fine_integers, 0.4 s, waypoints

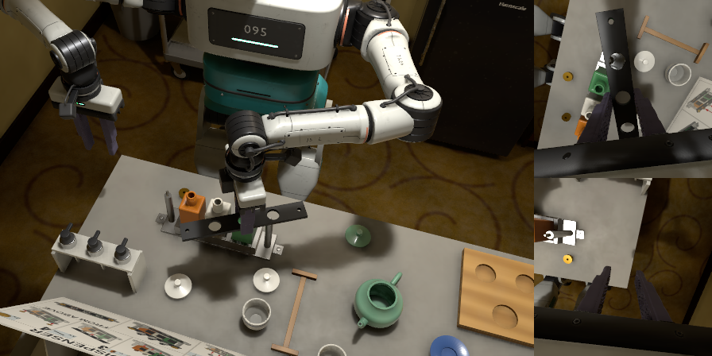R 379 -280 181, 0 0 -100, -2 -100 0, 42. L 478 59 169, 0 1 -100, 90 44 1, 37. Base. Camera 1049 179 1110, -58 -8 -81, -21 98 5
37921,-27980,18141,31406,-362,-3,4212,47848,5866,16915,-16560,-26694,-151,3705,0,0,0

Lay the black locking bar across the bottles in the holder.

37922,-27984,18157,31415,-459,17,4212,43192,-743,15861,-22645,-21741,44,34,-65,2,3
